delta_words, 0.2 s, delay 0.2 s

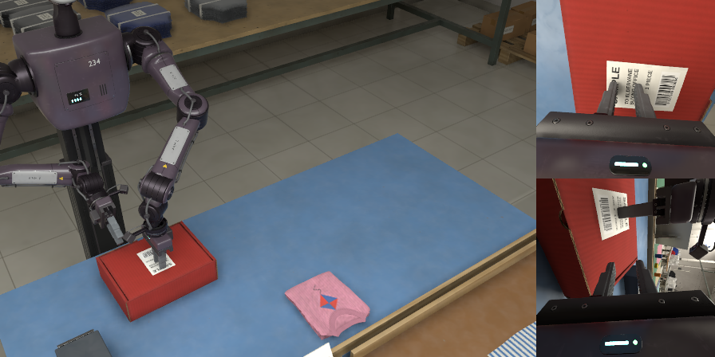R -467 1206 1323, 52 44 -73, 25 -90 -36, 30. L -339 1253 1267, -3 100 -2, -58 0 82, 25. Base. Camera 1350, -1 60 80, 100 1 0

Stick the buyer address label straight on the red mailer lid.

R left 40 up 9 near 28 tipaway 0 open 16 L left 7 up 8 away 8 tipaway 0 B500500500
